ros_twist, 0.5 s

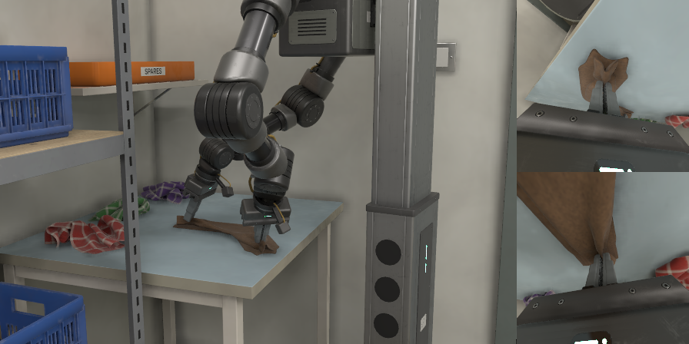R 463 105 811, 43 6 -90, -16 99 -1, 3. L 182 184 812, 40 -41 -82, 71 70 0, 4. Base. Camera -557 1397 1236, 51 -84 -18, -85 -52 -1

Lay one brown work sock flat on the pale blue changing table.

right_twist: {linear: {x: 0.001, y: 0.001, z: -0.017}, angular: {x: 0.00, y: 0.00, z: 0.00}}
right_gripper: {position: 0.004}
left_twist: {linear: {x: 0.000, y: 0.000, z: -0.018}, angular: {x: 0.00, y: 0.00, z: 0.00}}
left_gripper: {position: 0.004}
cmd_vel: {linear: {x: 0.000, y: 0.000}, angular: {z: 0.000}}
